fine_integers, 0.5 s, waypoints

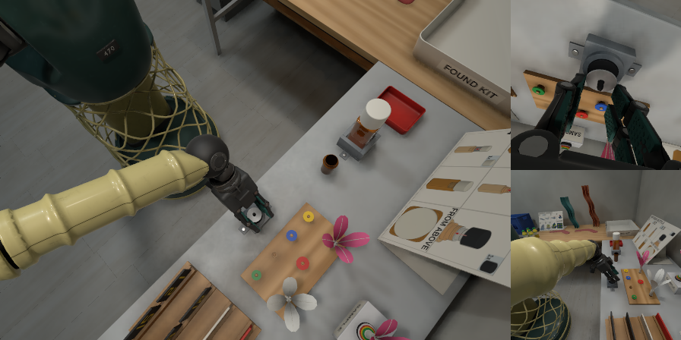R 746 -45 69, 53 0 -85, 1 100 0, 37. Camera 860 -122 784, -26 22 -94, 74 67 -5
74620,-4480,6907,200,25854,10,3743

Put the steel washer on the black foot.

74597,-4504,5761,200,25847,28,3374
